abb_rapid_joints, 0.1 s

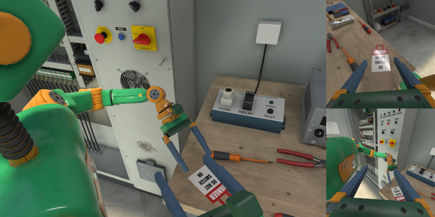R joints 26 45 13 118 -50 89 -30, 283 -94 312, -2 98 -19, 100 1 -8, 80. L joints 34 50 -40 96 -82 60 -56, 399 84 69, 19 -76 -63, -97 -25 1, 80. Torso joints 870. Camera 184 -319 660, 24 73 -64, 92 -39 -10
T_ROB_R: MoveAbsJ [25.9,44.8,13.0,118.0,-50.0,88.9,-30.2], vmax, fine, tool0;
T_ROB_R: g_MoveTo 80.0;
T_ROB_L: MoveAbsJ [33.7,50.0,-40.3,95.9,-81.5,60.4,-55.8], vmax, fine, tool0;
T_ROB_L: g_MoveTo 80.0;
Set_torso [870.0];

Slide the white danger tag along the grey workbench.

T_ROB_R: MoveAbsJ [25.9,44.8,13.0,117.9,-49.9,88.9,-30.3], vmax, fine, tool0;
T_ROB_L: MoveAbsJ [32.8,47.8,-41.0,92.7,-82.1,59.0,-59.3], vmax, fine, tool0;
